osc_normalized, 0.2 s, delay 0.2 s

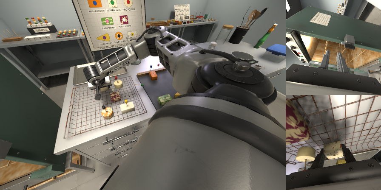R 546 -271 31, 45 -30 -84, 56 83 0, 50. L 398 215 140, 100 0 0, 0 0 -100, 22. Base. Head -54 48. Camera 87 -64 442, 40 -54 -74, -80 -59 0

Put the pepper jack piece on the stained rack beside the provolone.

[0.000, 0.000, 0.000, 0.000, 0.000, 0.000, -0.30, 0.000, 0.000, 0.000, 0.000, 0.000, 0.000, 0.60, 0.000, 0.000, 0.000, 0.000, 0.000]
